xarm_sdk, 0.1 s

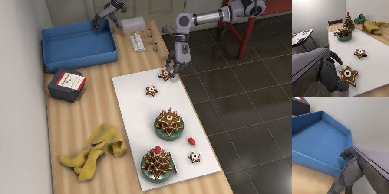R 621 41 52, 0 0 -100, 100 0 0, 96, tips 15 -12 123, 26 105 124, 5 106 125, -16 106 122, -40 102 103. L 329 352 43, 39 7 -92, 28 -96 5, 35, tips 15 -12 124, 24 -80 126, 5 -43 75, -11 -40 66, -27 -37 59. Base. Camera 486 1317 1062, -3 -62 -78, -100 5 -1
right.set_servo_cartesian([621.4, 41.1, 52.3, 180.0, 0.0, 90.0])
right.set_gripper_position(850)
right.move_thumb(15.0, -12.0, 123.1)
right.move_index(25.9, 105.4, 124.4)
right.move_middle(5.0, 106.3, 125.3)
right.move_ring(-16.1, 106.2, 121.7)
right.move_little(-39.7, 102.0, 103.2)
left.set_servo_cartesian([329.2, 351.7, 42.9, 177.0, -23.3, 17.4])
left.set_gripper_position(306)
left.move_thumb(15.2, -12.3, 124.4)
left.move_index(23.5, -80.4, 125.6)
left.move_middle(5.0, -43.4, 74.6)
left.move_ring(-11.3, -39.9, 66.1)
left.move_little(-27.0, -37.2, 59.2)
base.move(0.0, 0.0, 0.0)

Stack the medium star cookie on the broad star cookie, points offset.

right.set_servo_cartesian([621.2, 41.0, 52.2, 180.0, 0.0, 90.0])
left.set_servo_cartesian([333.5, 352.6, 28.6, 177.0, -23.3, 17.4])
left.set_gripper_position(266)
left.move_thumb(15.2, -16.3, 124.4)
left.move_index(23.5, -76.4, 125.6)
left.move_middle(5.0, -43.5, 74.1)
left.move_ring(-11.4, -39.7, 65.9)
left.move_little(-27.3, -37.4, 58.6)
base.move(0.0, 0.1, 0.0)
